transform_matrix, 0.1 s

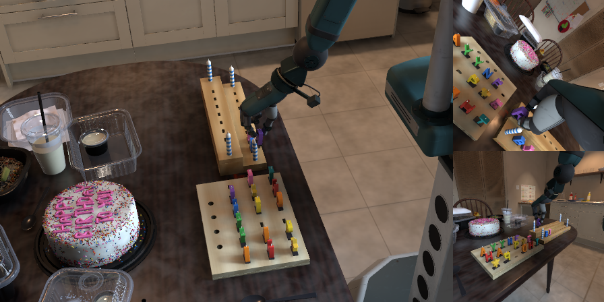R 148 493 142, 14 2 -99, 1 100 2, 2, tips 15 33 124, 16 56 125, 7 44 72. Base. Camera -966 701 1016, 77 -9 -63, -16 -99 -6
matrix: -0.989 0.005 0.145 0.148 0.008 1.000 0.017 0.493 -0.145 0.018 -0.989 0.142; gripper: 0.002; thumb: 0.015 0.033 0.124; index: 0.016 0.056 0.125; middle: 0.007 0.044 0.072
base: 0.000 0.000 0.000

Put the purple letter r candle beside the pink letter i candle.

matrix: -0.989 0.005 0.145 0.148 0.008 1.000 0.017 0.493 -0.144 0.018 -0.989 0.142; gripper: 0.000; thumb: 0.015 0.036 0.124; index: 0.016 0.053 0.124; middle: 0.007 0.044 0.071
base: 0.057 0.000 -0.001
